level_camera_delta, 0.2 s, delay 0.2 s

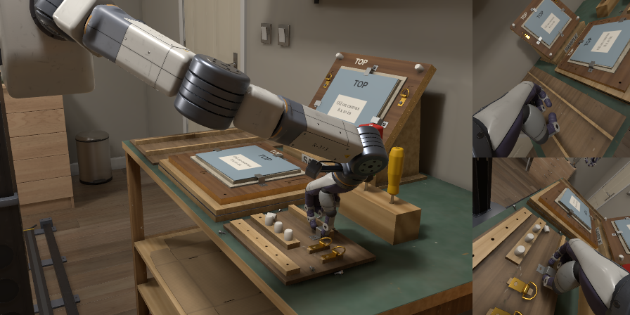R 176 459 958, -1 100 0, -44 0 90, 13, tips 15 27 124, 16 67 125, 6 44 75, -10 40 66, -21 39 59. L -215 290 1604, 0 100 0, -100 0 -3, 5, tips 18 -33 106, 18 -61 108, 6 -43 74, -10 -40 66, -22 -39 60. Base. Camera 493, 0 30 95, 100 0 0

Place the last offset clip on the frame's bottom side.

R501499500500500500494t500504500i500496500m500500500r500500500l500500500 L500500500500500500501t500500500i500500500m500499500r500500500l500500500 B500500500
